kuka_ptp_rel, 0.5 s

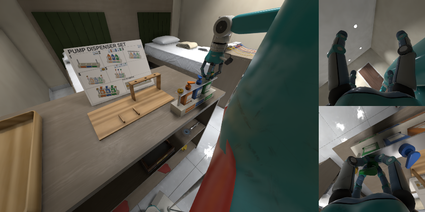R joints -21 70 10 92 71 -80 -15, 251 -646 922, 0 0 -100, 99 12 0, 20, tips 0 -15 123, 18 0 123, 0 18 123, -16 0 122. L joints 43 -10 4 118 -41 75 -114, 228 105 1460, -71 -41 57, -59 79 -17, 126, tips 0 73 123, 73 0 123, 0 -73 123, -73 0 123. Torso joints 576. Base. Head -52 41. Camera 128 -66 1178, 47 -59 -66, -78 -62 0

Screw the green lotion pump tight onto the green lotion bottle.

R: PTP_REL {A1 2.58, A2 -6.33, A3 4.74, A4 -0.25, A5 -6.22, A6 -6.74, A7 57.58}
R: GRIP(4.9)
R: SET_thumb({thumb_x 0.0, thumb_y 1.5, thumb_z -0.6})
R: SET_index({index_x -1.6, index_y 0.0, index_z -1.1})
R: SET_middle({middle_x 0.0, middle_y -1.1, middle_z -1.1})
R: SET_ring({ring_x 1.0, ring_y 0.0, ring_z -0.2})
L: PTP_REL {A1 0.02, A2 -0.01, A3 -0.03, A4 -0.07, A5 -0.03, A6 0.02, A7 -0.04}
